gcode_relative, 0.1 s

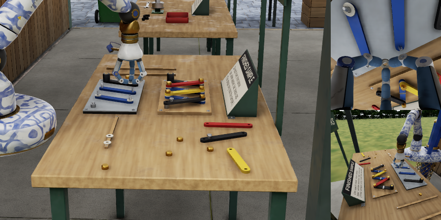R 343 417 925, 0 -1 -100, 71 70 0, 16, tips 0 -17 133, 13 7 132, -14 8 133. Base. Camera 1043 -1329 1491, -29 90 -34, 95 31 0

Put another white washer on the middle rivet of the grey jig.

G91 G1 X-2.0 Y9.9 Z-3.7 A0.0 B0.0 C0.0 S0.7
